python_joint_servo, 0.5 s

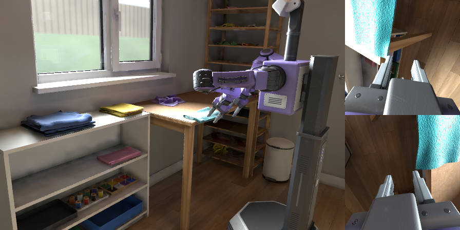R joints 111 34 53 137 -102 -81 45, 394 -99 815, 47 0 -88, 88 0 47, 43. L joints 90 48 70 139 -110 -96 38, 408 117 816, 53 0 -85, -85 1 -53, 42. Torso joints 674. Base. Camera -377 1518 1243, 59 -77 -25, -79 -62 3
right.servo_j([1.942, 0.600, 0.931, 2.397, -1.782, -1.420, 0.782])
right.gripper.move(0.043)
left.servo_j([1.563, 0.837, 1.215, 2.422, -1.915, -1.674, 0.663])
left.gripper.move(0.042)
torso.move(0.674)
base.move(0.000, 0.000, 0.000)

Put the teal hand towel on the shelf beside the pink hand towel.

right.servo_j([1.836, 0.472, 0.845, 2.380, -2.101, -1.641, 1.122])
right.gripper.move(0.057)
left.servo_j([1.471, 0.760, 1.106, 2.404, -2.278, -1.780, 0.866])
left.gripper.move(0.057)
